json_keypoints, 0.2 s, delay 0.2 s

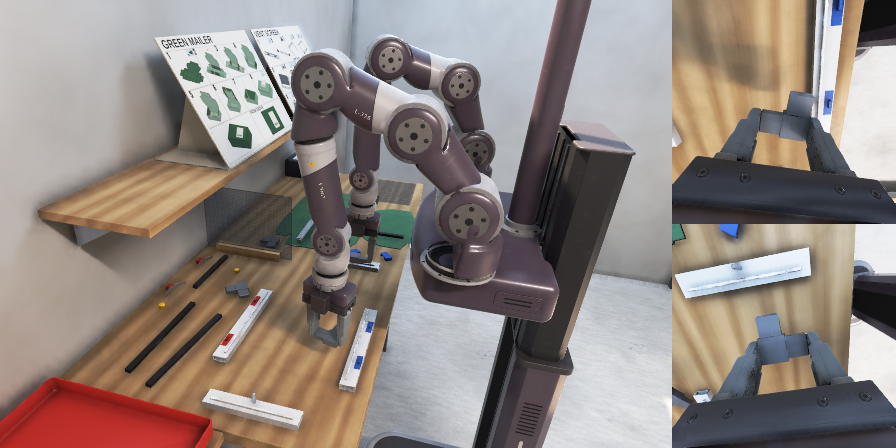R 295 -115 88, 1 -1 -100, -100 -2 -1, 56. L 289 197 78, 0 0 -100, -97 23 0, 56. Base. Camera 110 905 681, 21 -87 -44, -97 -26 4
{"right": {"points": [293.4, -113.7, 208.0, 333.0, -114.0, 88.5, 257.4, -115.2, 87.4]}, "left": {"points": [289.5, 197.6, 197.7, 252.2, 206.2, 77.8, 325.8, 188.5, 77.6]}, "base": [0.0, 0.0, 0.000]}

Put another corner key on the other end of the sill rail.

{"right": {"points": [294.2, -117.6, 208.5, 322.7, -134.6, 88.6, 266.8, -100.1, 88.4]}, "left": {"points": [289.4, 197.6, 197.7, 257.1, 205.2, 77.8, 321.0, 189.7, 77.6]}}
